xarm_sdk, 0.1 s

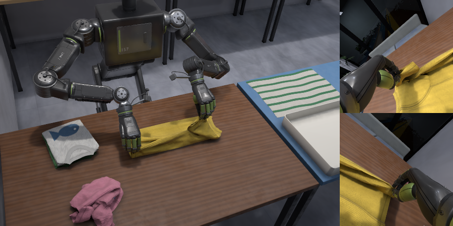R 532 -129 63, 20 1 -98, 98 -1 20, 0, tips 15 41 123, 21 56 125, 4 54 125, -13 51 121, -27 53 110. L 496 176 123, 25 1 -97, -97 -7 -25, 0, tips 16 -43 122, 21 -57 124, 4 -56 124, -12 -54 122, -27 -56 109. Base. Camera 1447 -396 1138, -67 30 -68, 36 93 6
right.set_servo_cartesian([532.4, -128.5, 62.6, 168.2, -0.4, 89.4])
right.set_gripper_position(0)
right.move_thumb(15.3, 41.3, 122.8)
right.move_index(20.8, 56.3, 125.1)
right.move_middle(3.7, 54.1, 124.8)
right.move_ring(-12.8, 50.6, 121.2)
right.move_little(-27.2, 52.6, 109.6)
left.set_servo_cartesian([495.5, 175.9, 123.2, -165.8, -0.2, -86.1])
left.set_gripper_position(0)
left.move_thumb(15.7, -43.0, 121.5)
left.move_index(20.8, -57.3, 124.2)
left.move_middle(3.9, -56.3, 124.3)
left.move_ring(-12.4, -54.4, 121.7)
left.move_little(-27.4, -55.8, 109.0)
base.move(0.0, 0.0, 0.0)

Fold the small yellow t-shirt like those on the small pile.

right.set_servo_cartesian([527.8, -128.2, 58.5, 167.6, -0.3, 89.7])
right.move_thumb(15.7, 47.4, 120.8)
right.move_index(21.1, 51.2, 123.1)
right.move_middle(3.9, 52.5, 124.2)
right.move_little(-27.0, 52.6, 109.6)
left.set_servo_cartesian([481.9, 176.0, 111.7, -165.4, 0.0, -83.6])
left.move_thumb(16.1, -45.0, 120.8)
left.move_index(20.7, -54.6, 123.2)
left.move_middle(3.9, -56.1, 124.3)
left.move_ring(-12.4, -54.3, 121.7)
left.move_little(-27.3, -55.7, 109.0)
base.move(0.0, 0.2, 0.0)
